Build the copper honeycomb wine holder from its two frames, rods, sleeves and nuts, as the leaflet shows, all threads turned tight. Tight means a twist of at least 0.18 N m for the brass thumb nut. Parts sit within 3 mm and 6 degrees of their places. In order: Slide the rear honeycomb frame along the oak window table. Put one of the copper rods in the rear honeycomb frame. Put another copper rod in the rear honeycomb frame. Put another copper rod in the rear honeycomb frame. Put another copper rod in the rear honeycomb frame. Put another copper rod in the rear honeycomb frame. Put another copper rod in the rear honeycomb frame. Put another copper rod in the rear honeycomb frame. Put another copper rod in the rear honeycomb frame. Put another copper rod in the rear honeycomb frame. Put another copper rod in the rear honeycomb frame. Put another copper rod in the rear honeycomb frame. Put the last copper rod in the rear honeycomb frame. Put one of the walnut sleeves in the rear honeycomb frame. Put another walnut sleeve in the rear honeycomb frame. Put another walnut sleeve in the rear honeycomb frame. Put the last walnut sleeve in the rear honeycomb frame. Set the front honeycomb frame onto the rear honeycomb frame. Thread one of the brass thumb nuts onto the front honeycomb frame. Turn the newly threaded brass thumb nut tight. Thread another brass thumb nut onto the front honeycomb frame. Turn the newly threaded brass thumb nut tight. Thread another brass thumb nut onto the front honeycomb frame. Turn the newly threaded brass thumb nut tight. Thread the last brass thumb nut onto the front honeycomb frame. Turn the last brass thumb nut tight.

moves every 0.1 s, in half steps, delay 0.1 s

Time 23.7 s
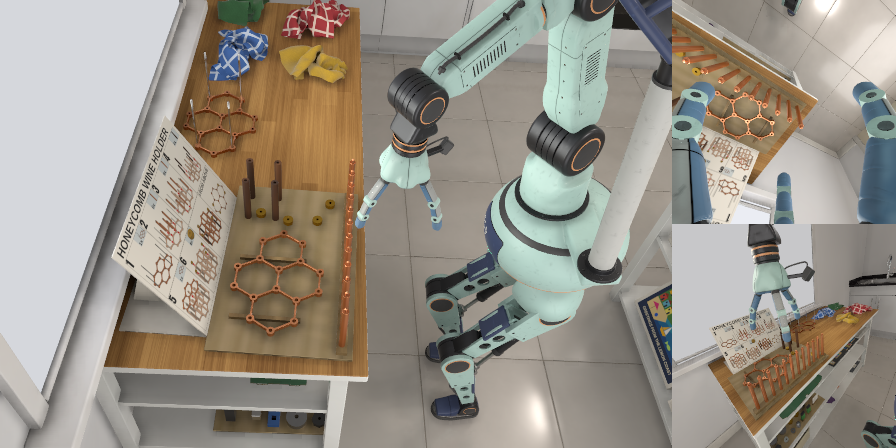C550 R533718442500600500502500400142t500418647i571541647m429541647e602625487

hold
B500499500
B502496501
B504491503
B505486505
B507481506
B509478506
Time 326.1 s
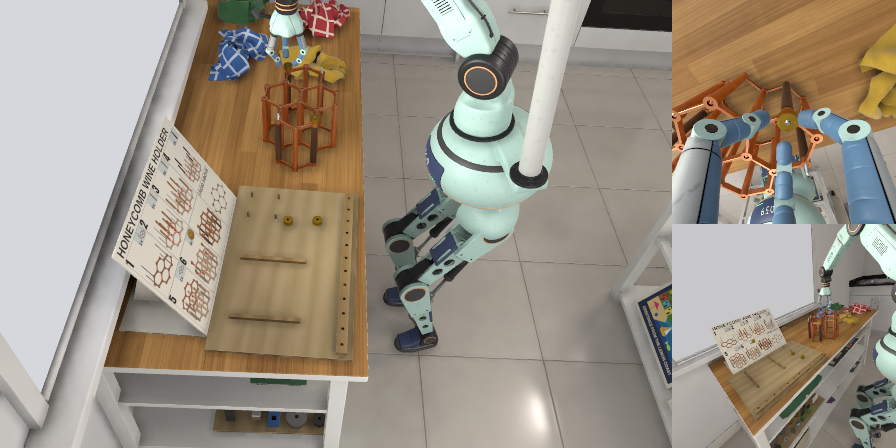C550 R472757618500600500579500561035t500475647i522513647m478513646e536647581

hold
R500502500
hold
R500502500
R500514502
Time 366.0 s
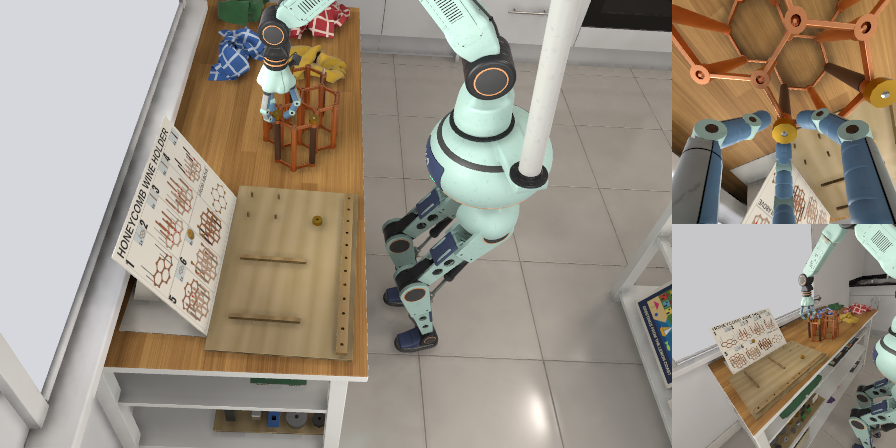C550 R468762563500600500565500424032t500476646i520512646m479512646e535644558

R500500500500400500500
R500500500500438500500
R500500500500478500500
hold
hold
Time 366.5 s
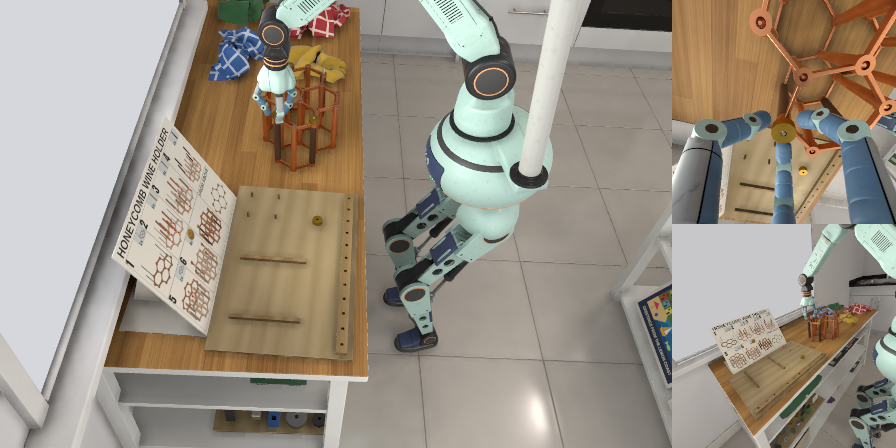C550 R468762563500600500596500472032t500476646i520512646m479512646e535644558

R498500500500504500500t500504500i496498500m503498500
R498500502500508500500
R498500502500512500500t500504500i496498500m503498500
R500500500500516500500t500504500i497498500m501500500
R500500500500528500500t500502499i497498498m504498498
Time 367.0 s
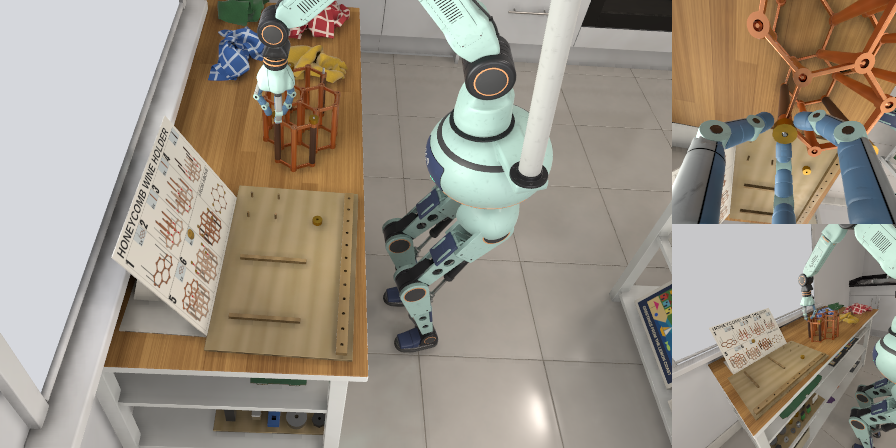C550 R468762563500600500594500465025t500480646i517510647m481511646e535644558

R500500500500544500500t500504497i493496496m508496496
R500500500500570500500t500504498i492496496
R500500500500592500500i493497497m507495497
R500500500500602500500t500503499i492498497
R498500500500606500500t500504498i490498496m507493496
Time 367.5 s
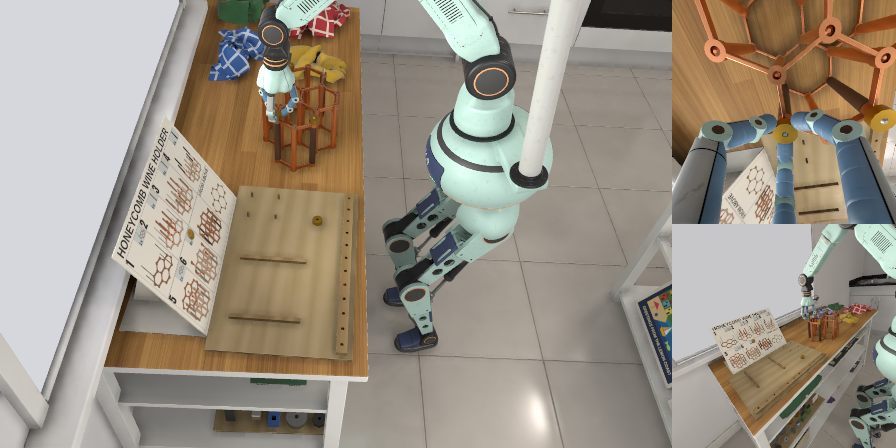C550 R468762563500600500557500418021t500483645i516507646m484511645e535644558

R498500500500606500500t500505498i489497495m508492496
R498500500500606500500i488497495
R498500500500606500500t500505498
R496500500500606500500i488498495
R496500501500606500500
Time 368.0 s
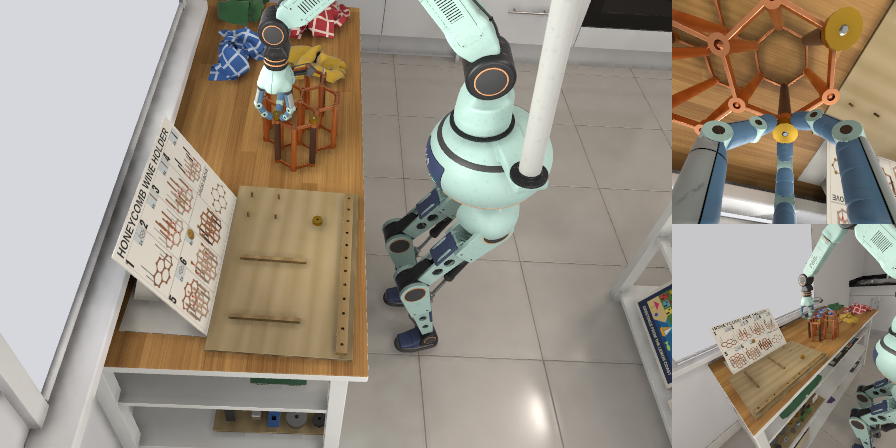C550 R468762563500600500461500408020t500483645i517507645m484510645e535644558

R498500502500604500500
R498500502500606500500
R498500502500606500500
R498500502500606500500
R498500502500604500500i487499495
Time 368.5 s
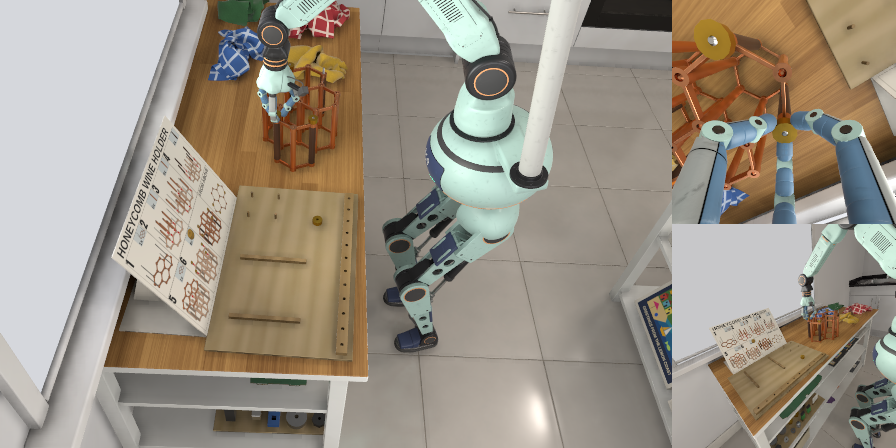C550 R468762563501600500402501483020t500483645i516507645m484510645e534644558

R500500502500604500500
R500500504500606500500
R500500504500606500500
R500500504502606500500
R501500504502606500500
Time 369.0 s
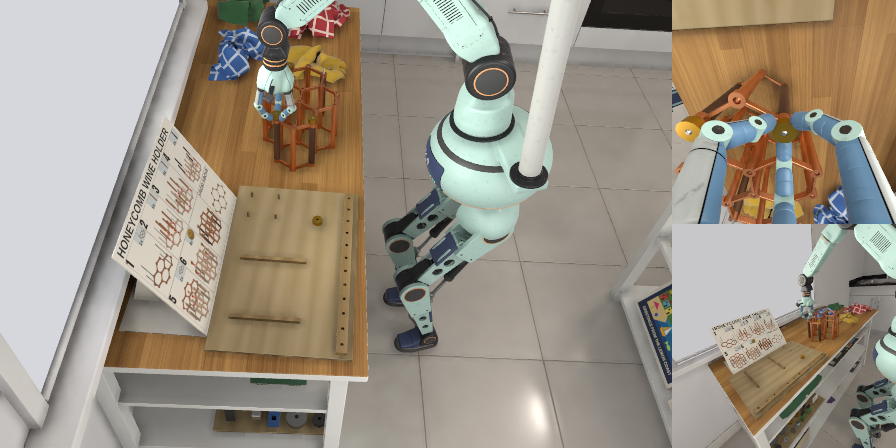C550 R467762563500600500432500573020t500482645i516507645m484509645e534644558

R501500504500606500500
R501500504500606500500t500507497i488500495m507493495
R502500502500604500500
R504500502500606500500
R504500502500606500500
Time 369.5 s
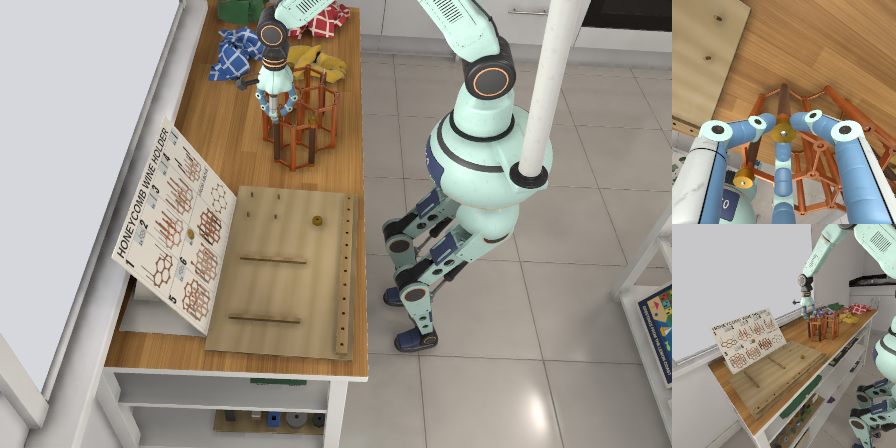C550 R467762563500600500524500597020t500482645i515507645m483508645e535644558

R504500502502606500500
R504500502502604500500
R504500500500604500500
R502500500500598500500i491499496m509495496
R502500500500562498500
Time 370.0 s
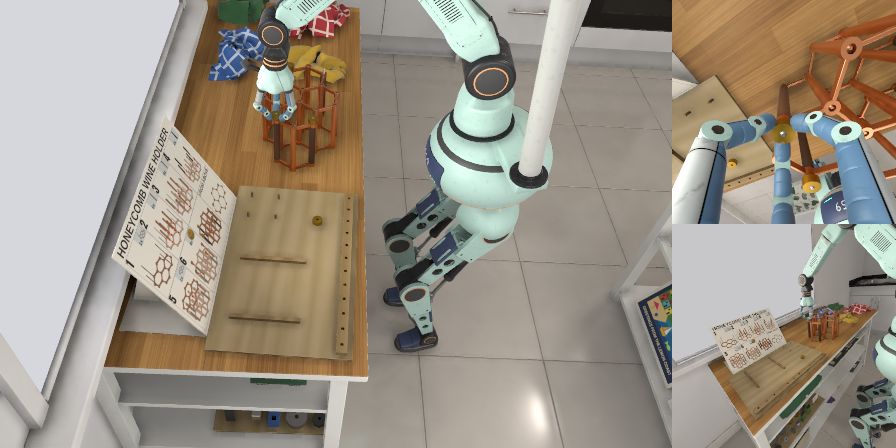C550 R467762563499600500594500533020t500482645i514508645m482508645e535644558

hold
hold
R502498498500500500500
hold
hold
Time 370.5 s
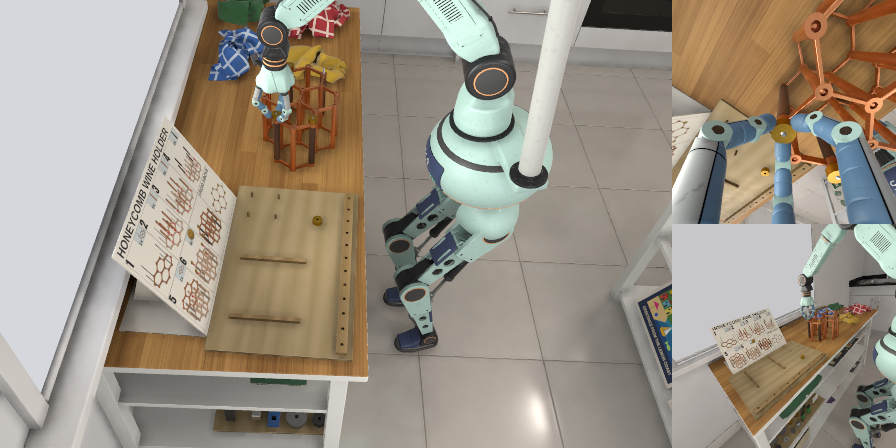C550 R467762563500600500599500515020t500482645i515508645m483509645e535644558

R502500500500494500500t500505498i493498498m507496497
R502500500500490500500t500502499i498499499m503498499
R502500498500480500500t500499500i501501500m499501500
R502500498500462500500t500497500i503502500m497502500
R502500500500432500500
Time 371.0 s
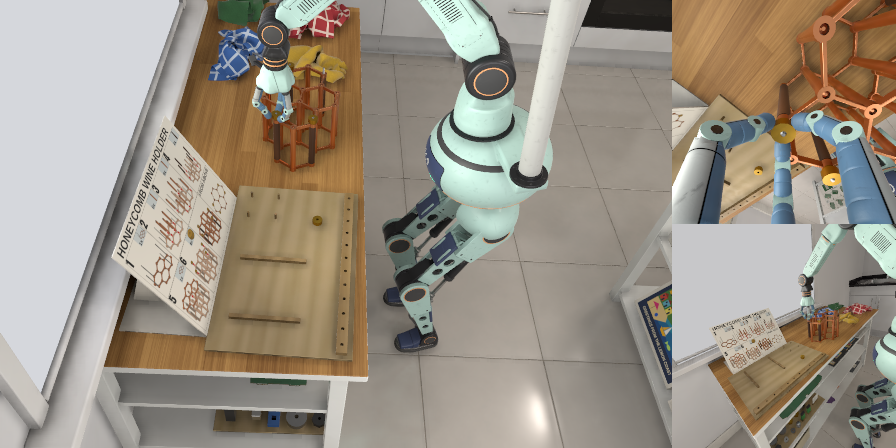C550 R467762563500600500595500532024t500480646i516509645m481509646e535644558

R502500500500408500500
R500500500500396500500m501500500
R498500500500394500500m501500500
R500500500500394500500
R500500500500394500500
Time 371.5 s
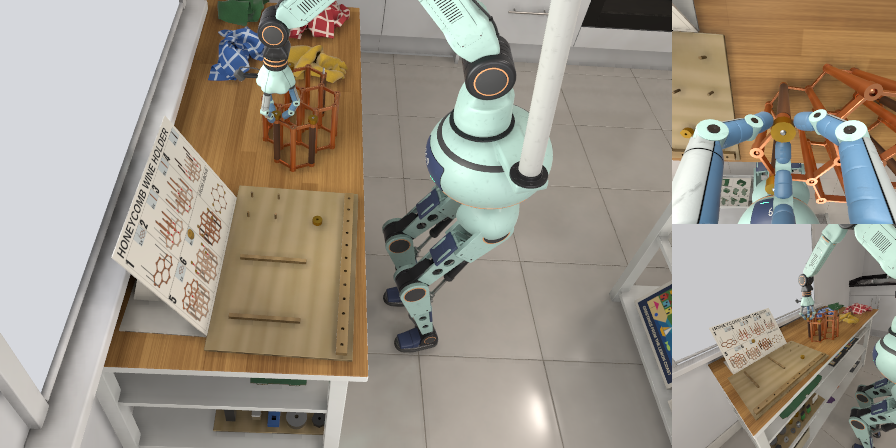C550 R468762563500600500530500595027t500479646i518510645m481510646e535644558

R500500500500392500500t500499500i502501500m499501500
R500500500500392500500t500498500
R500500500500394500500
R500500502500394498500t500498501i502501501m499501501
R500500502500392498500
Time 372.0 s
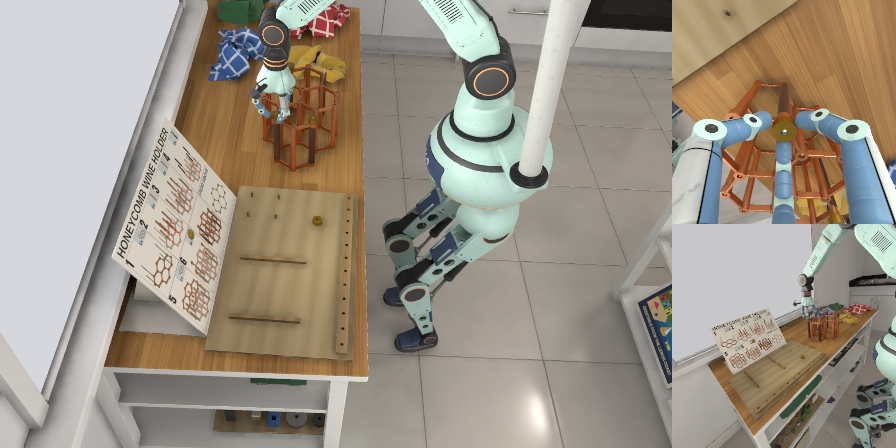C550 R468762563500600500435500576030t500477646i520511646m480511646e535644558

R500500500500394500500
R500500500500392500500
R500500500500394500500
R500500500500394500500
R500500500500394500500
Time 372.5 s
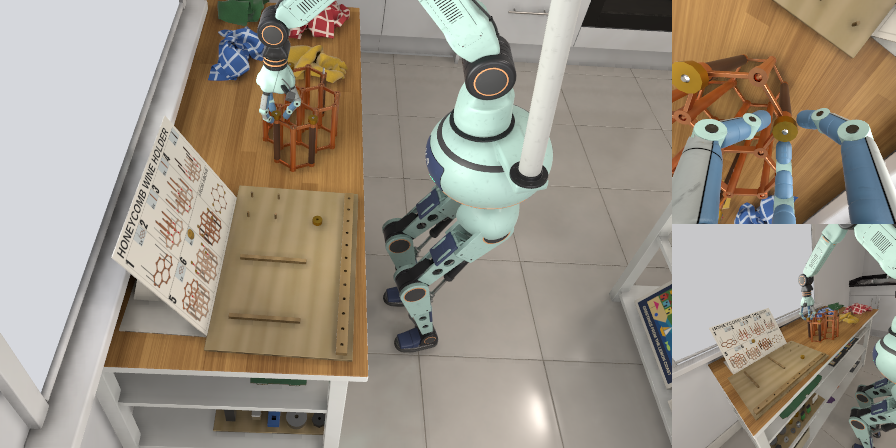C550 R468762563500600500401500485032t500476646i521512646m479512647e535644558

R500500500500392498500
R500500500500394498500
R500500498500392500500
R500500500500392500500
R500500500500392500500
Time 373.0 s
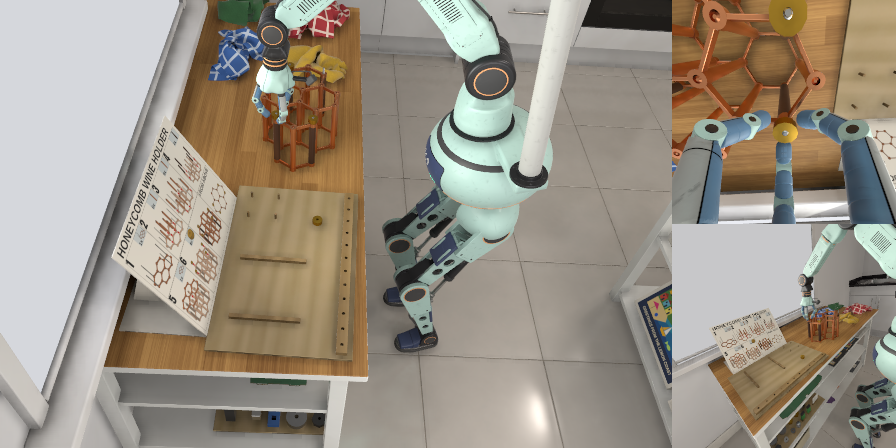C550 R468762563500600500461501408032t500476646i521512646m479512647e534644558

R500500500500394500500
R500500500500394500500
R500500500500392500500
R500500500500394500500
R500500500500394500500
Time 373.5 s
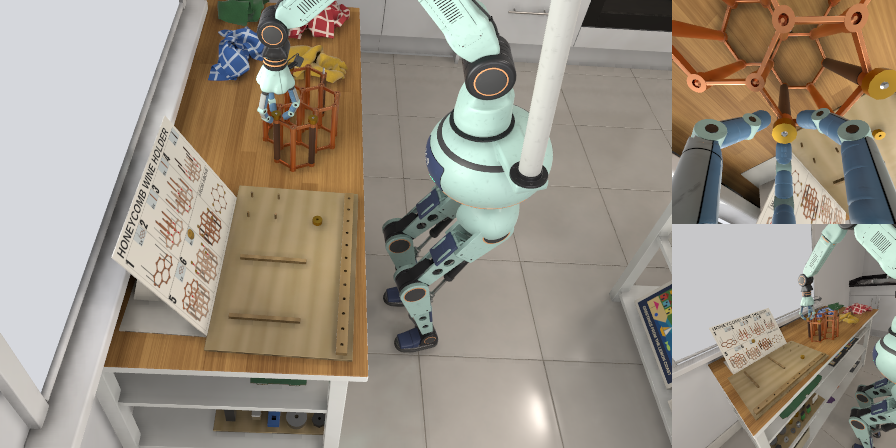C550 R468762563500600500557500418032t500476646i521512646m479512647e535644558

R500500500500394500500
R500500500500400500500
R500500500500436500500
R500500500500478500500
hold
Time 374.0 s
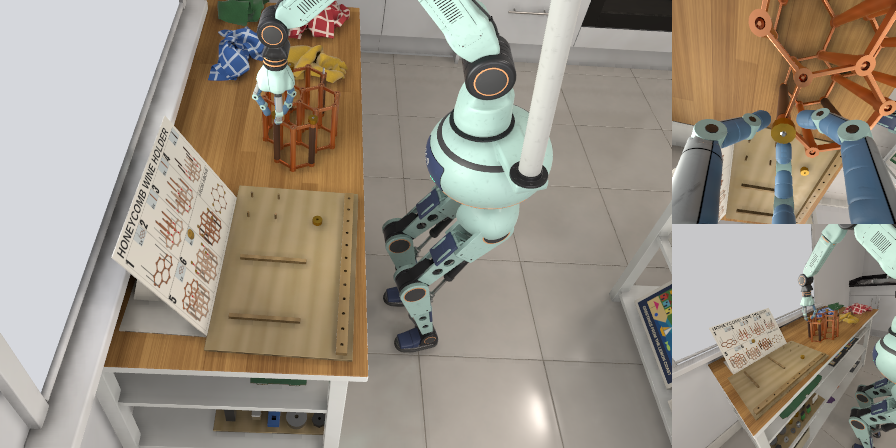C550 R468762563500600500596500472032t500476646i521512646m479512647e535644558

hold
R500500500500504500500t500505500i496498500m504498500
R498500500500508500500
R498500500500512500500t500505500i496498500m504498500
R498500500500516500500t500501499i499499499m502499499
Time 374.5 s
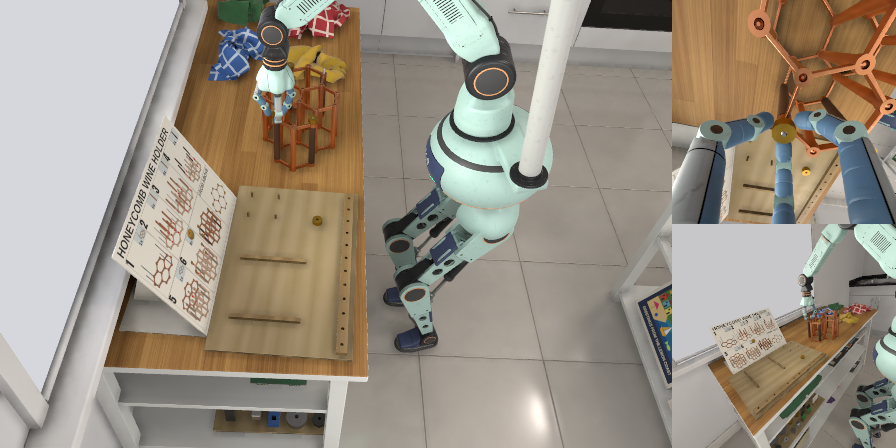C550 R467762563500600500594500467025t500481646i517510646m482511647e534644558

R500500500500526500500t500503498i495497497m505497497
R500500500500544500500t500505497i492496496m509495495
R500498500500570500500t500502499i496498498m505497498
R500498500500592500500t500503499i495498498m505497498
R500498500500604500500t500504499i494498498m505496498
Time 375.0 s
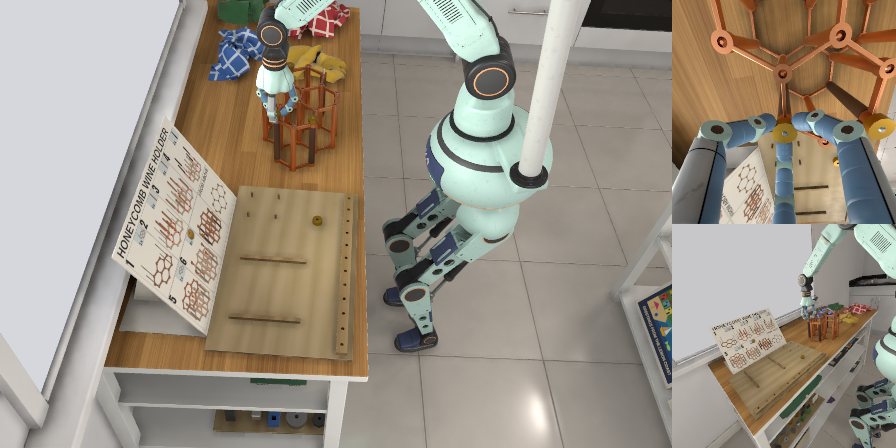C550 R467762563500600500564500423022t500482645i517508645m484510646e534644558

R500500500500606500500t500505498i492498497m506495497
R500500500500606500500t500506498i490497496m507494496
R500498500500606500500t500506497i489496495m508493496
R498498500500604500500t500507497m509493496
R498500500500604500500i489496495
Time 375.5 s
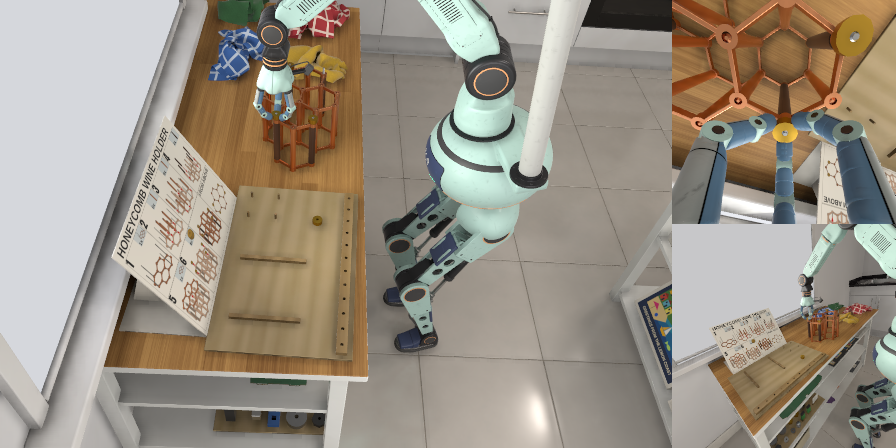C550 R467762563500600500471500404020t500482645i517508645m485509645e534644558

R498500500500606500500m508494496
R498498500500606500500i488497495
R498498502500604500500
R498500502500606500500
R498500502500606500500
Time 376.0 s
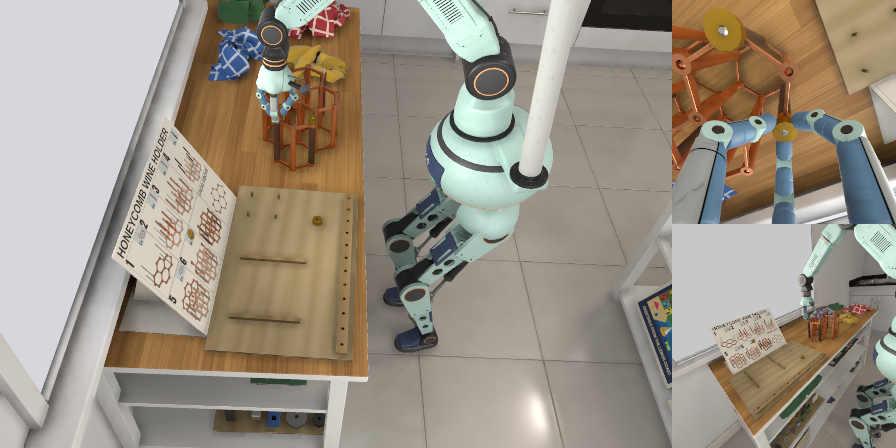C550 R467762563501600500404501473020t500482646i517508645m485509646e534644558

R498498500500606500500
R498498502500606500500
R498500502500602500500
R498500502500582500500
R500498502502562500500
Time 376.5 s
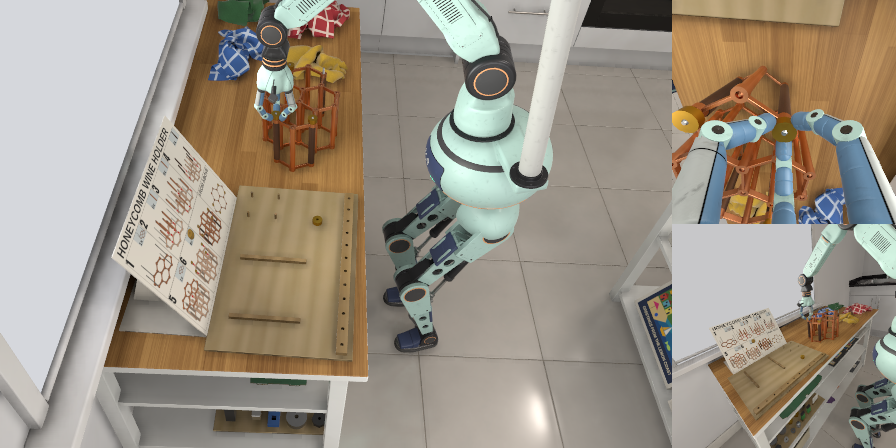C550 R467762563501600500420501560020t500482646i516508645m484509646e534645558

R500498502502552502500
R500500502500550502500
R500500502500552500500
R500498502500550500500
R500498502500550500500i487500495m507493496
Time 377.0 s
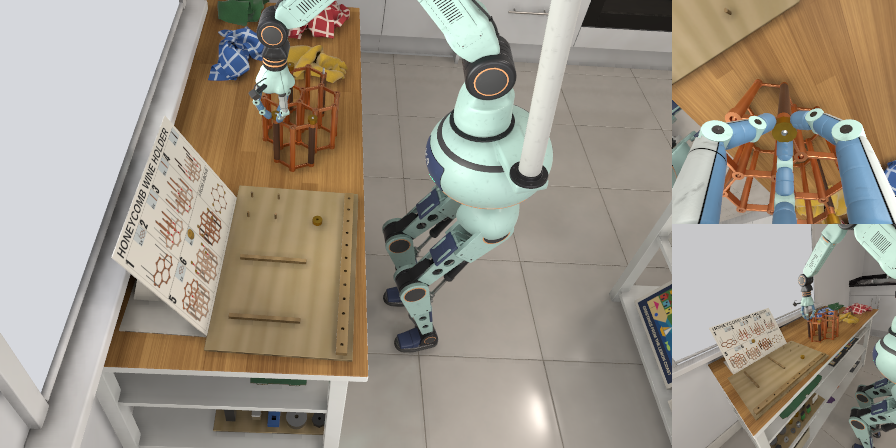C550 R467762563500600500458500591020t500482646i517506645m485510646e534644558

R500500502500550500500
R500500502500550500500m506491496
R502498502500548500500
R502500502500536500500i488503496m505490496
R500500500500500500500
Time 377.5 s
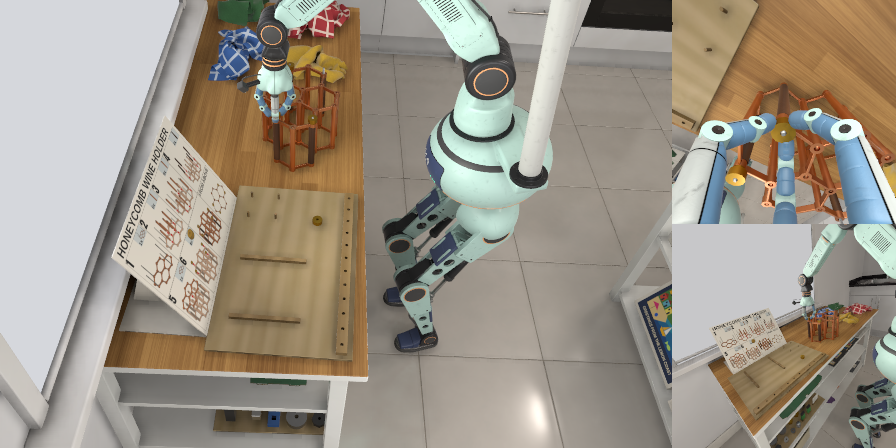C550 R467762563500600500500500600020t500482645i516505645m486511646e534644558

Ri487504495m505488495
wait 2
Rt501507497i488504496m506488495
hold
R502500500500504500500t501513493i481500491m512483490
R502500500500508500500t501516491i477498488m516481487
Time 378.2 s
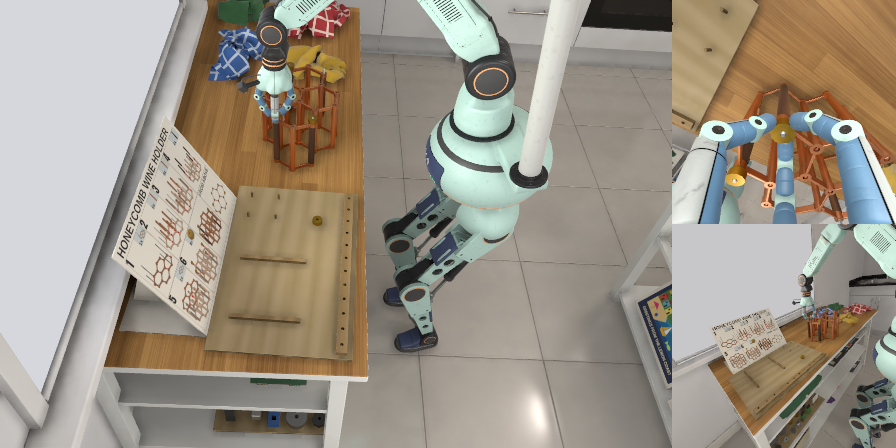C550 R467762563500600500494500600019t500483645i515506645m485511646e534645558

R502498500500512500500t501516491i477497488m517481487
R502498500500516500500t501516492
R502498500500522500500t501516492i477498489m516480487
R502498500500532500500t501516492
R502498500500530500500
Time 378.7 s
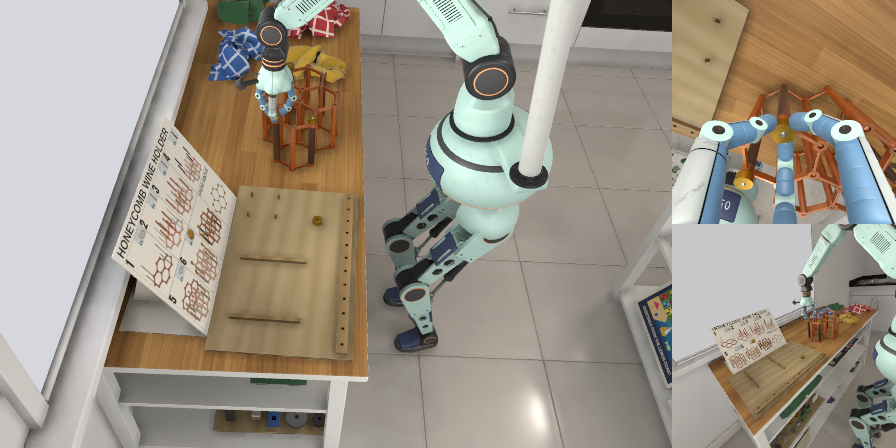C550 R467763563500600500512500599019t500483645i515506645m485511645e534645558

R502498500500522500500t501516492i476499488m516479487
R500500500500500500500
hold
Rt501516491i476499488m515478486
hold
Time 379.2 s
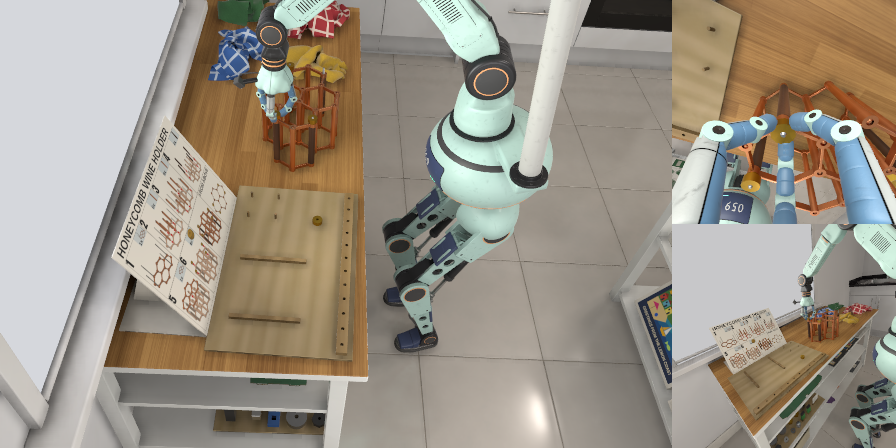C550 R467763563500600500516500599019t500483645i515506645m485511645e534645558

hold
Rt501515492i477498488
R502498500t500507497i488500496m509491495
Rt500499500i500500501m500500501
Rt500498500i502501500m498501500
R500498500t500496500i503503500m496501500
Rt500494500i505506499m494501499
R500496500t500493501i506507501m493501500
R500480500i505505501m495501501
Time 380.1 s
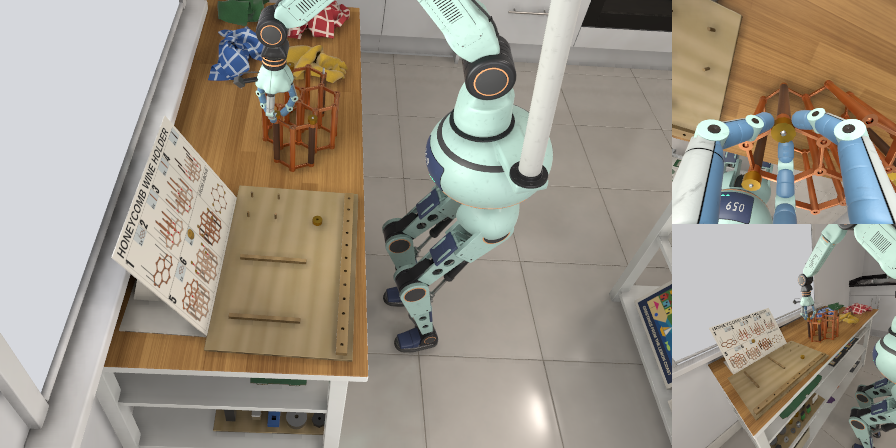C550 R467762563500600500517500599030t500477645i520510645m481513646e534644558

R502464496500494500500
R510458481500466500500i501501501
R521464460500434500500
R532492439500420500500
R540522424500418500500
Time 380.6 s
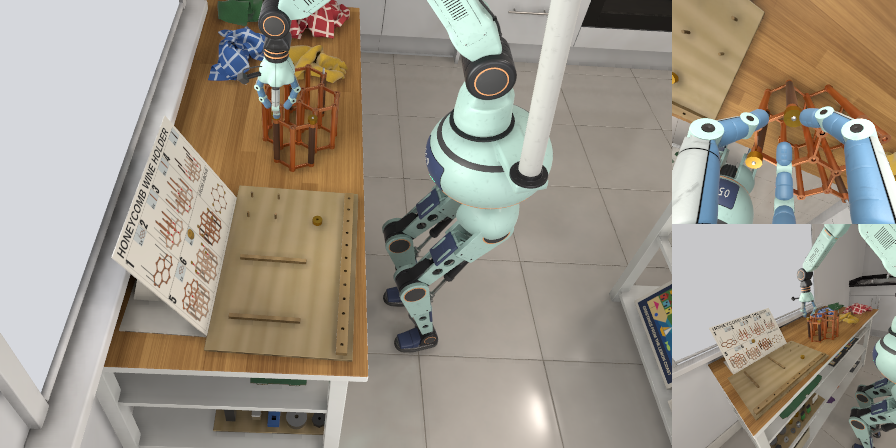C550 R470754557500600500484500599038t500474646i524514647m477514647e541639555

R540540420500418500500
R540548422500418500500
R539554426500418498500
R539556426498418498500
R537554428498420500500
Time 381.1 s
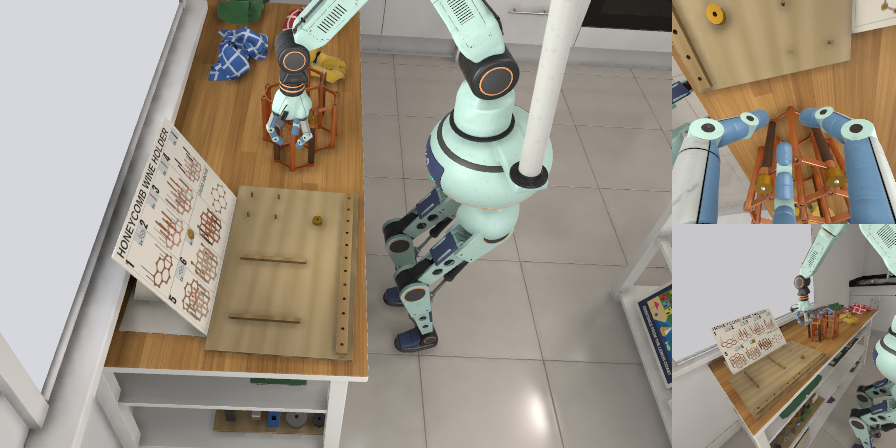C550 R481766536500600501419500558038t500474646i524514647m477514647e540641546

R537554426498418500500
R537554426498418500500
R539556428500418500500
R537554432500420500500
R532550435498420500500
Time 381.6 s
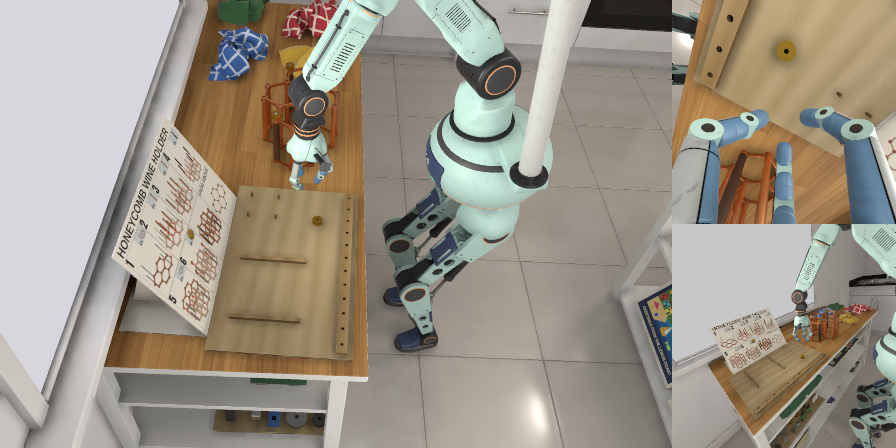C550 R491781516500600501401500484038t500474646i524514647m477514647e535647535

R529542445498418500500
R523536457498422500500
R513528473498446500500
R505522489500474500500
R502512496500490500500
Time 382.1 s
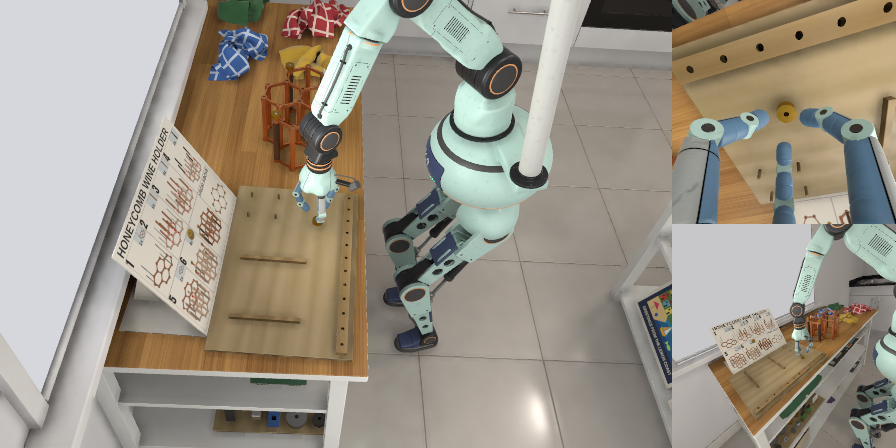C550 R497791504500600500429500429038t500474646i524514647m477514647e533653527

hold
hold
R500518500t500505501i495497500m504497500
R500536498t500509501
R500530498t500505500i495497500m505497500
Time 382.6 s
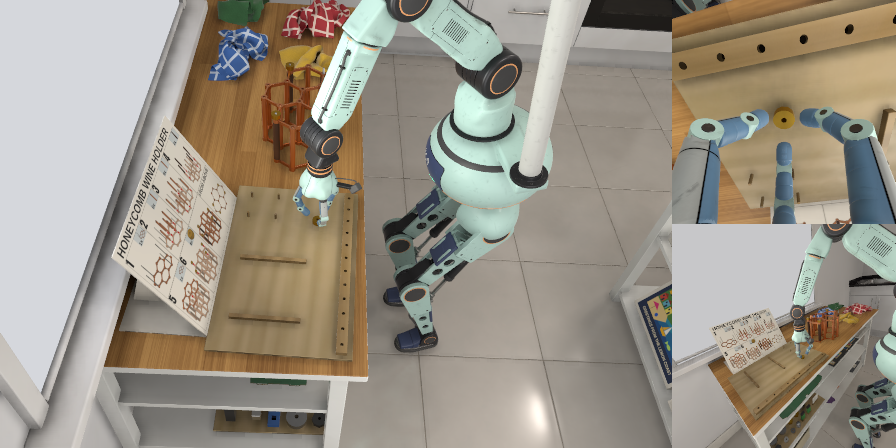C550 R497795504500600500431500427034t500476647i522512647m478513647e530656526

R500516500t500505500i495497500m505497500
R502506500t500502500i498499500m503499500
Rt500505498i495498498m504498498
Rt500508497i492495496m508495496
Rt500506497i493496496m506496496
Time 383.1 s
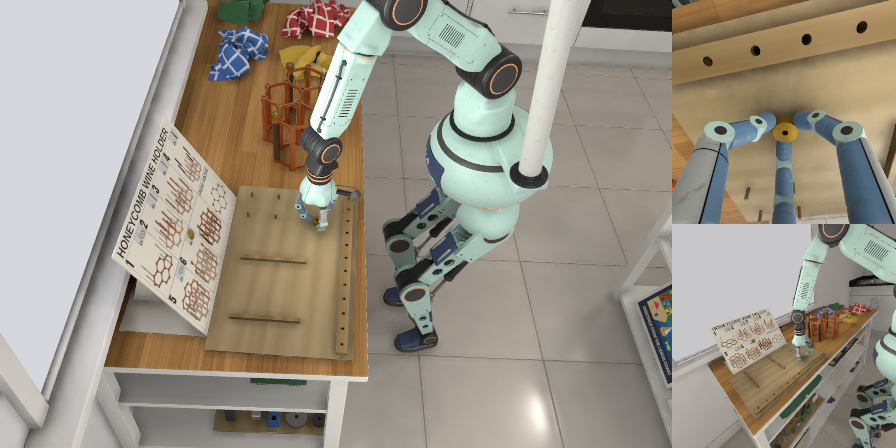C550 R497798504500600500431500428022t500482646i517510647m483510646e530658525

Rt500506498m507496497
R500496500t500506497i492495496m507496496
R500478500m508496496
R500456502500498500500t500507497
R501436504500492500500
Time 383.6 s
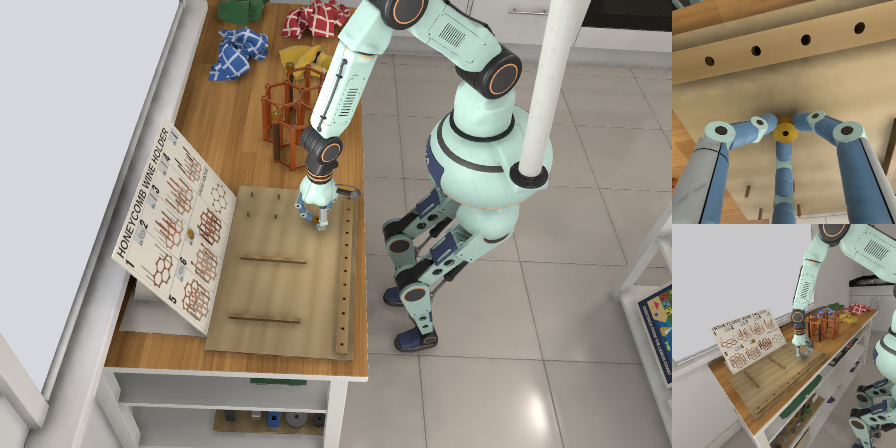C550 R497795504500600500431500427020t500483646i516510646m484509646e532654527

R499420508500486500500i491494495
R500408520500478500500m508495496
R500404536500474500500t500508497i490494495m510495496
R499408554500472500500t500509496i489494495m511494495
R499420570500472498500m511495495
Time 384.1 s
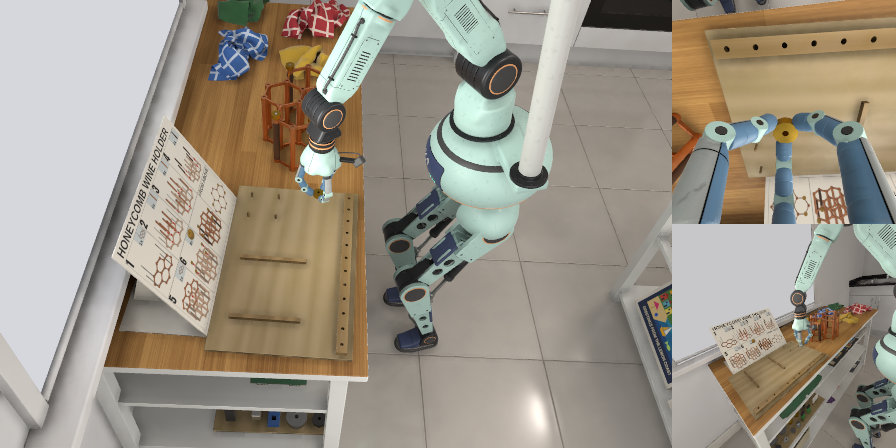C550 R497771510499600499446499416020t500484646i516509646m484509646e546639538

R500436585502472498500
R500450597502470500500
R499464605502470500500
R499476609502472498500
R497484608502472498500
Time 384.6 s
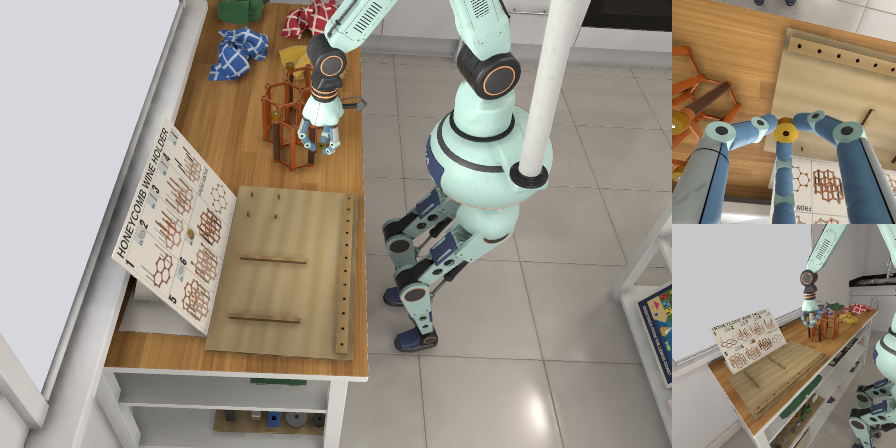C550 R497757535500600499471499404020t500484646i516510646m484510646e556631551

R497486608502472500500
R499486609502472500500
R499486611502472500500
R498486613502470500500
R499488611502472500500
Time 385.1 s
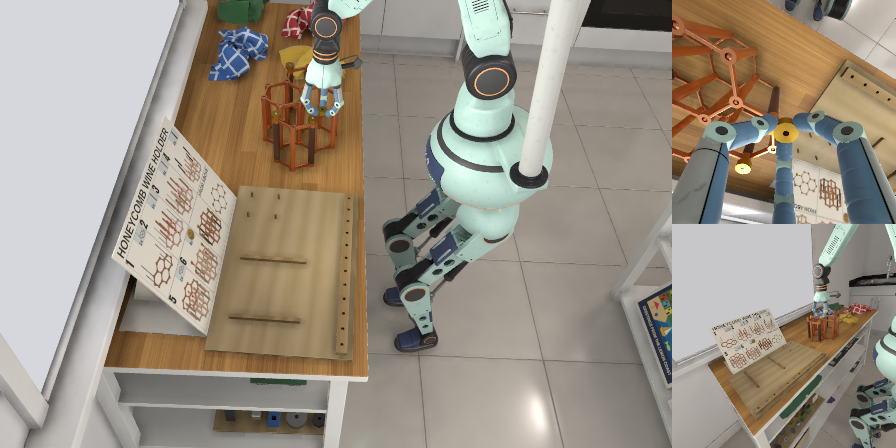C550 R497752565500600499497499400020t500484646i516510646m484510646e560629559

R499488611502472500500
R498486613502470500500
R498488613504470500500
R499492611504472500500
R499498607502472498500
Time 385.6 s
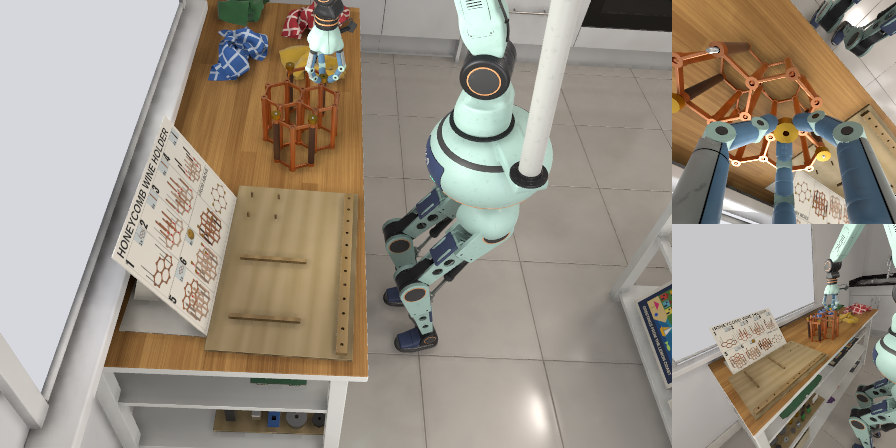C550 R498749594499600499525499403020t500484646i516510646m484510646e558630567

R498504600502472498500
R498516582502474500500
R499526560502476500500
R500530534502486500500
R499528512
